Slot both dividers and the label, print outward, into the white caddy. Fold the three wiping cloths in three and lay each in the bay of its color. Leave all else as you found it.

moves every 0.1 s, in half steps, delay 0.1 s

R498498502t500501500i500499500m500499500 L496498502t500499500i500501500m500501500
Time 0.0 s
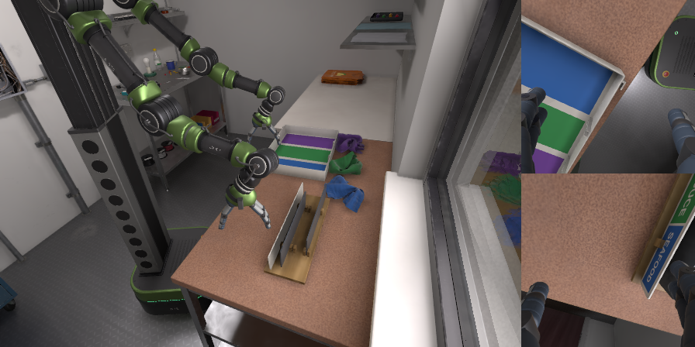C535 R477655404500600500600500503126t500425646i512574647m488574647e420575441 L494655539500600500400500497126t500575645i512426647m488426647e435563558

R500496502498502496500t500509500i500491500m500491500 L496496500500502498500t500491500i500509500m500509500
R504494502495506492500t500512500i500488500m500488500 L498494498497508492500t500488500i500512500m500512500
R512488505493516484500t500511499i500489499m500489499 L498492496497516484500t500489500i500511500m500511500
R518480507492526476500t500510499i500490499m500490499 L497488492494526474500t500489500i500511500m500511500
R529468510492536470500t500511500i500489500m500489500 L499484486494538468500t500489500i500511500m500511500
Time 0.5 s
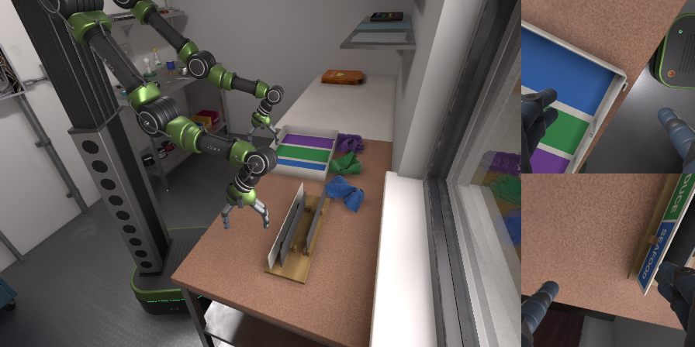C535 R479654404505600497600495497105t500438646i512560647m488560647e418576442 L494655538505600499400505503106t500562646i512439647m488439647e431567559

R537458512492546464500t500512500i500488500m500488500 L501482482496548462500t500489500i500511500m500511500
R547452513496556464500t500512500i500488500m500488500 L503478478500556464500t500489500i500511500m500511500
R555450513502560466500t500512500i500488500m500488500 L506478476504562468500t500489500i500511500m500511500
R561448512510564471500t500512500i500488500m500488500 L510474473509566477500t500489500i500511500m500511500
R563448512516564475500t500512500i500488500m500488500 L512474471513568487500t500489500i500511500m500511500
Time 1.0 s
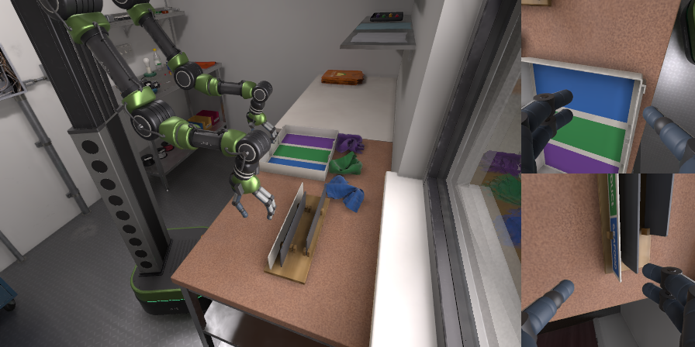C535 R489645406527596487588470462070t500456645i512543647m488543647e412580444 L496650533528596491413529540072t500545646i512456647m488456647e415578559

R565446512521566481500t500512500i500488500m500488500 L514474469516568497500t500489500i500512500m500512500
R565444512523566486500t500512500i500488500m500488500 L512474469518568503500t500488500i500512500m500512500
R565444512526564496500t500512500i500488500m500488500 L512472469521568509500t500488500i500512500m500512500
R563444512526564502500t500505499i500496499m500496499 L512472471519568513500t500487500i500513500m500513500
R563446512527562510500t500515495i500488497m500488497 L512472471519568517500t500495499i500504499m500504499
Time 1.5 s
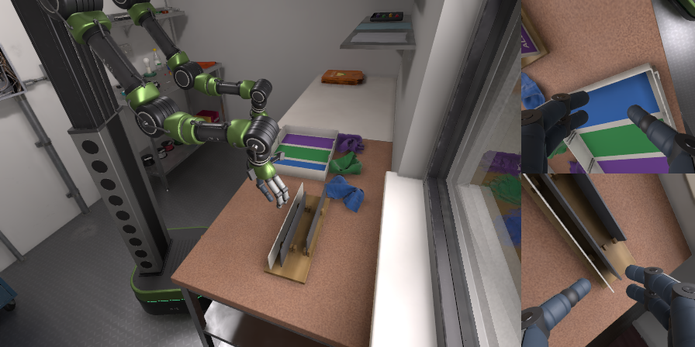C535 R504634408530595488555472421034t500474646i512525647m488525647e418576441 L499645526523597489445522580037t500528646i512473647m488473647e416576554

R563446512527564516500t500502500i500498500m500498500 L512474471517566519500t500484494i500512496m500512496
R563446512525564518500t500512497i500490498m500490498 L512474469515568519500t500496499i500503499m500503499
R561446512521566519500t500497502i500501501m500501501 L512474471511568517500t500487495i500511497m500511497
R557450512517562519500t500507498i500494499m500494499 L512472471509570513500t500503503i500500502m500500502
R553452511513556517500t500494503i500503502m500503502 L510472471505570510500t500494498i500504499m500504499
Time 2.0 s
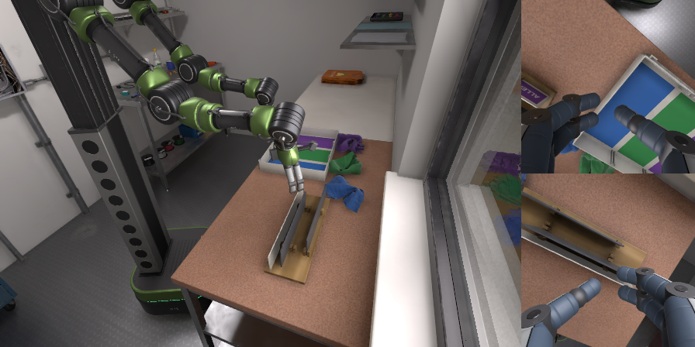C535 R518623410514599495513493401018t500483644i512518645m488518645e432564434 L502640519504600493490507599011t500513642i512485644m488485644e425568546

R541460509511544513500t500495502 L510470471502572506500t500485494i500512496m500512496
R527472508507532510500i500504501m500504501 L510472469500572502500t500505502i500497501m500497501
R512482505504518504500 L510472469498574500500i500494503m500494503
R504490504500508502500 L510474469498574500500
L510472471498574500500
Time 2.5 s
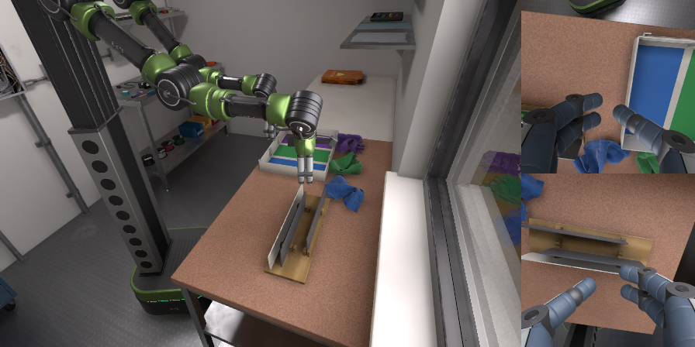C535 R525617412504600499486499401025t500478646i512521646m488521646e442553432 L505634512497600494543506590015t500516645i512484646m488484646e424567543

L512472469498572500500
L512472469498572500500
L512472469498572502500
L510472471498572502500
L512472471498572502500
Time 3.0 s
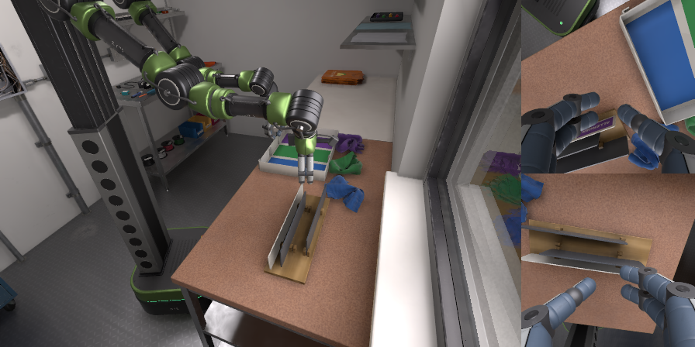C535 R525617412504600498486499401026t500478646i512521646m488521646e442552432 L508628505493600496583508555019t500519645i512482647m488482647e422568543

L510474473498568500500
L510476475498562500500
L507480482498550500500
L505484486498536500500
L502490494500520500500
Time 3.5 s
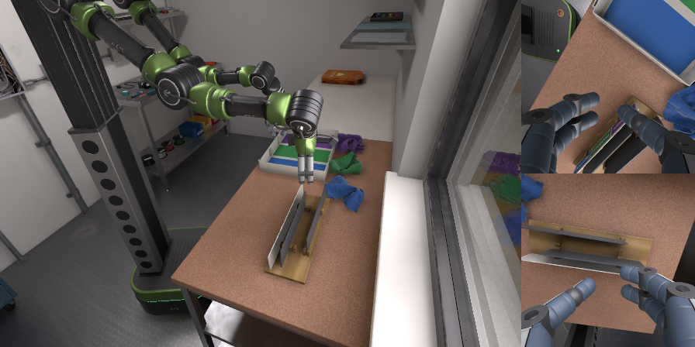C535 R525617411504600498486499401026t500478646i512521646m488521646e442552432 L510624499491600499599509511020t500519645i512482647m488482647e423568542

L500494498500510500500
hold
hold
L496498502
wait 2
L496498502
R494496504 L494498504
R492494505 L494496504
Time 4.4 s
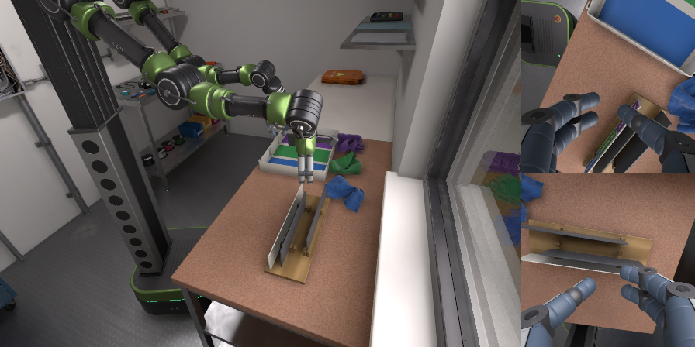C535 R525617411504600498486499401026t500478646i512521646m488521646e442552432 L511623499491600500599509505020t500519645i512482647m488482647e423567542

hold
hold
L496498502
hold
hold
B503500494
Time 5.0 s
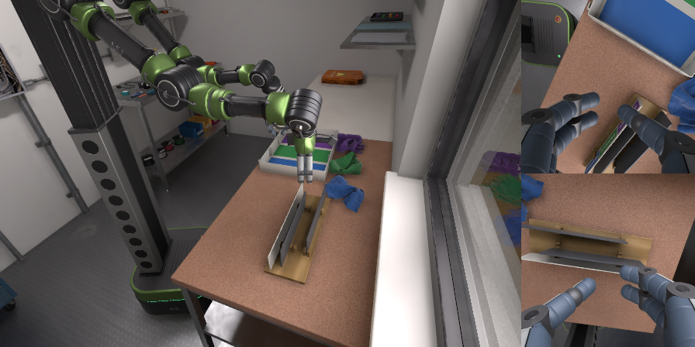C535 R525617412504600498486499401026t500478646i512521646m488521646e441553432 L510623499491600500599509505020t500519645i512482647m488482647e423568543

B510498481
R498498502 B519497464
B526495450
B532494438
B536492430
